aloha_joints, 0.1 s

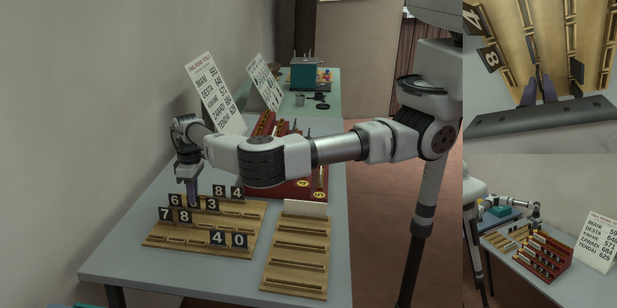R joints -21 88 96 85 91 84 128, 775 -212 61, 0 0 -100, 22 98 0, 15. Torso joints 637. Base. Camera 627 780 664, 3 -90 -43, -100 -1 -4
[-0.364, 1.544, 1.678, 1.491, 1.594, 1.463, 2.236, 0.14, 0.637, 0.000, 0.000, 0.000]

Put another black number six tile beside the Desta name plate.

[-0.363, 1.540, 1.683, 1.490, 1.599, 1.457, 2.234, 0.14, 0.637, 0.000, 0.000, 0.000]
